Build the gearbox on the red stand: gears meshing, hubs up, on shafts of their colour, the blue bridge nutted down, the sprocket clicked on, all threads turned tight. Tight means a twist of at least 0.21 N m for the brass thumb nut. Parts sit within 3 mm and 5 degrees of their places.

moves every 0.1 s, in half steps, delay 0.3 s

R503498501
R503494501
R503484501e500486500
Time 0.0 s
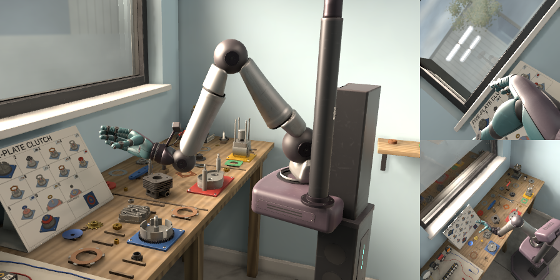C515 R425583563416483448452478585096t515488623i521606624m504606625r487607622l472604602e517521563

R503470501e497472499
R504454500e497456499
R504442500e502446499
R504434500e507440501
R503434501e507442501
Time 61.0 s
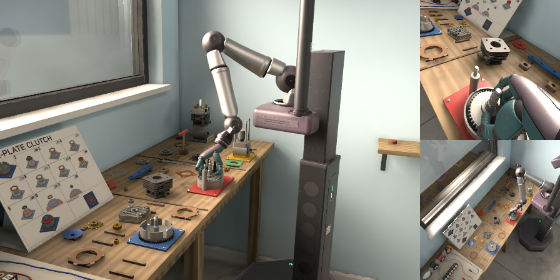C515 R503644645508592463401503485018t520524607i517568609m506545562r490543556l478542551e506516700

Ri499504500m500498507r500497505l501498506
Rm500499507r500498506
R501494502t499500499m500500505r500500504l500500502
R497484504m500500504r500500504l500500502
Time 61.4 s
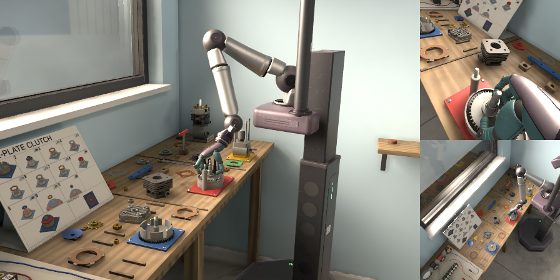C515 R503643645508592463401503485027t518518608i516575608m506544567r490542558l478540553e507515700

R490468512502500504500t499500500
R481448524503500510500t499500500l500500502
R465432541506502520500r500500501l500500502
R449424563509502529500m500500501r500500501
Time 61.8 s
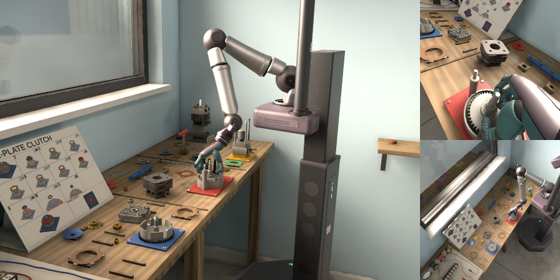C515 R502641646508593463401503485027t517518606i516576608m506543573r490540565l479540557e508512701

R438434584514504540500
R430454600520504548500
R425478607527504551500
R422500610529502552500
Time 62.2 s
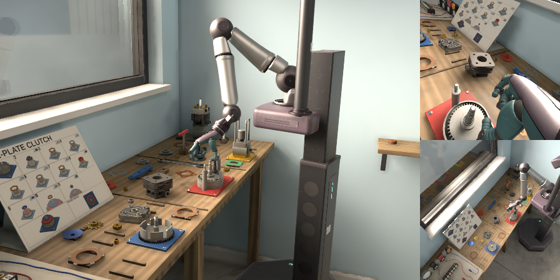C515 R493629656492594468402487486027t516518607i516576608m506543574r490540566l478539559e516501705

R421514609531502547500
R420524610528500537500
R418530610522500525500
R419534612516496510500
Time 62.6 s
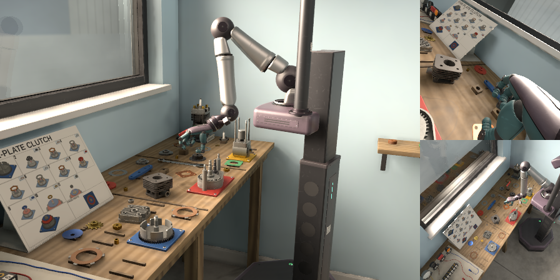C515 R480626673466592482408463484027t516518607i516576608m506543574r490540566l478539559e515503708

R420534614510494497500
R418532615503492485500
R422528615496492475500
R429524614491490469500
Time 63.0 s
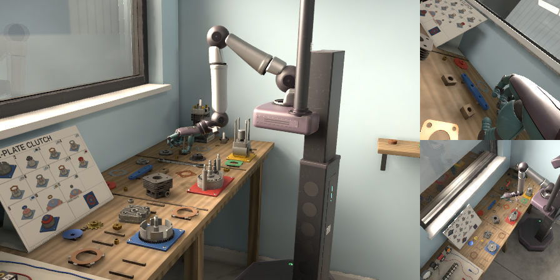C515 R464632693454589493414454477027t516518607i516576608m506543574r490540566l478539559e511511714

R439520613486490464500e522520572
R449518610483490464500e507532548
R458518605482490465500e491544525
R463518603479490464500e479560511
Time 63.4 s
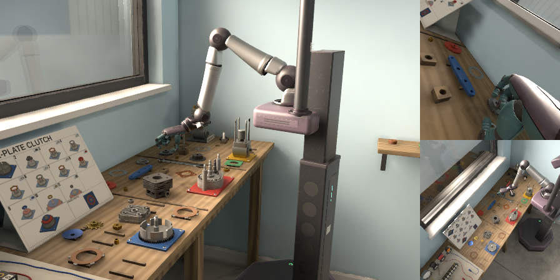C515 R450638713469594488410467473027t516518607i516576608m506543574r490540566l478539559e514513726

R473520613475490461500
R487522622473490460500
R507520618474492464500
R522516603479494473500
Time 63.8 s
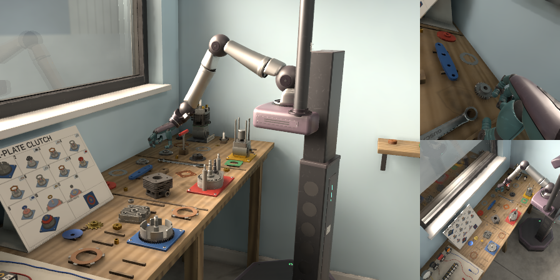C515 R442642734494596473406486469027t516518607i516576608m506543574r490540566l478539559e512524733

R528508576486496482500
R526504550491498491500
R519502528
R514502518
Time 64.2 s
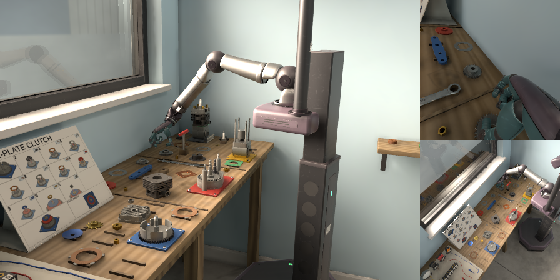C515 R444645751512591461406498466027t516518607i516576608m506543574r490540566l478539559e511539738

R507500510500500500500
hold
R503498501
hold
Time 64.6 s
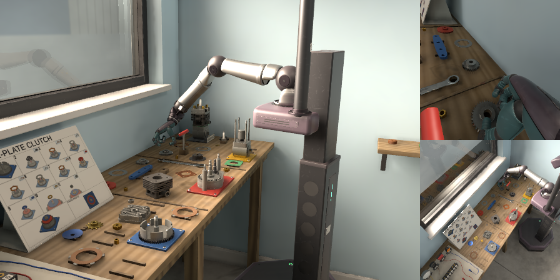C515 R448646757515590459406500466027t516518607i516576608m506543574r490540566l478539559e512544742

hold
R504506498
R504516498
R504526498
R504530500
R504528500
R504522500
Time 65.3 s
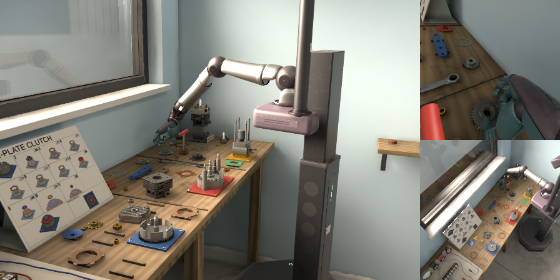C515 R448647757515590459406500466027t516518607i516576608m506543574r490540566l478539559e512545742

R502516499
R502510499
hold
hold
